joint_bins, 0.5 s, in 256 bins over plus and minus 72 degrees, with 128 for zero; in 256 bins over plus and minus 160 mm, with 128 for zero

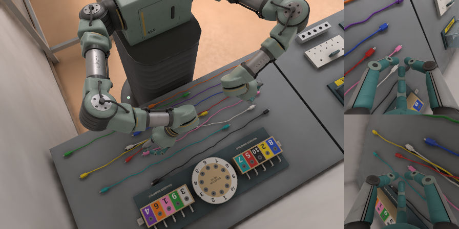R joints 102 24 -120 102 132 -125 32, 476 -253 913, -4 -61 -79, 5 79 -62, 15, tips 0 -16 146, 14 8 147, -14 8 146. L joints 104 23 -122 108 129 -123 31, 465 246 913, 3 62 -79, 5 78 62, 14, tips 0 15 147, 13 -7 146, -13 -8 146. Torso joints 342. Base. Camera 704 -279 1868, -30 17 -94, 48 88 0

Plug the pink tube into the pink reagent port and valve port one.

128 128 128 128 128 128 128 27 128 128 128 128 128 128 128 128 128 128 128 128 128 128 128 128 26 128 128 128 128 128 128 128 128 128 128 128 128 128
